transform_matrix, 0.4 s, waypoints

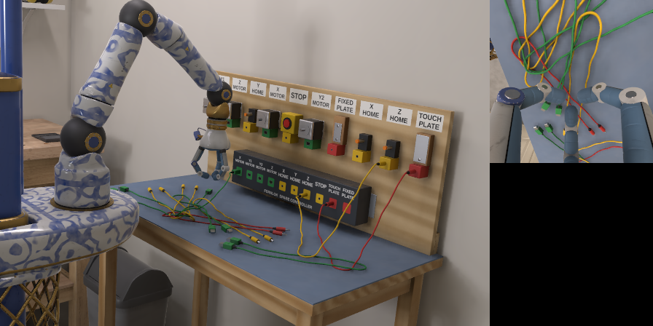R 453 -46 115, -6 -3 -100, 85 -52 -4, 18, tips 0 -17 133, 15 9 133, -15 8 133. Base. Camera -687 -1415 582, 66 72 -23, 74 -66 7
matrix: 0.518 0.853 -0.056 0.453 0.854 -0.520 -0.025 -0.046 -0.051 -0.035 -0.998 0.115; gripper: 0.018; thumb: 0.000 -0.017 0.133; index: 0.015 0.009 0.133; middle: -0.015 0.008 0.133
base: 0.000 0.000 0.000

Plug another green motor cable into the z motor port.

matrix: 0.874 0.484 -0.034 0.423 0.485 -0.875 -0.001 -0.081 -0.031 -0.015 -0.999 0.109; thumb: 0.000 -0.016 0.133
